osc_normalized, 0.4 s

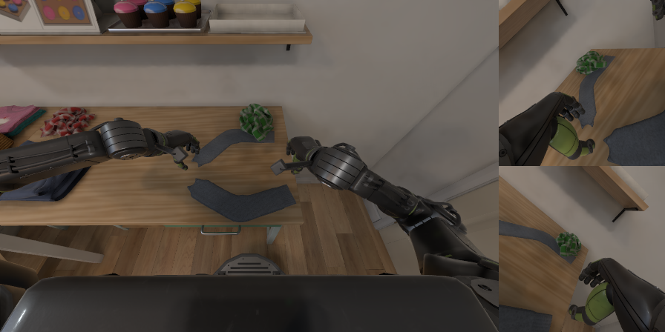R 411 -135 1004, 22 2 -98, 97 6 22, 50, tips 15 15 124, 21 79 125, 4 79 125, -13 80 122, -28 81 109. L 430 193 994, 5 -1 -100, -94 33 -5, 51, tips 15 -14 124, 21 -80 125, 4 -80 126, -12 -80 121, -27 -82 109. Base. Head 0 54. Camera 95 1 1421, 58 0 -81, 0 -100 0

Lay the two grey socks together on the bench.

[0.001, 0.000, 0.000, 0.000, 0.000, 0.000, -0.04, 0.000, 0.000, 0.000, 0.000, 0.000, 0.000, 0.000, 0.000, 0.000, 0.000, 0.000, 0.000, 0.000, 0.000, 0.000, 0.249, -0.027, -0.162, 0.000, 0.007, -0.310, -0.34, 0.000, 0.022, 0.000, 0.000, -0.022, 0.000, 0.000, -0.022, 0.000, 0.000, -0.022, 0.000, 0.000, -0.020, 0.001, 0.000, 0.000, 0.000, 0.000, 0.000]
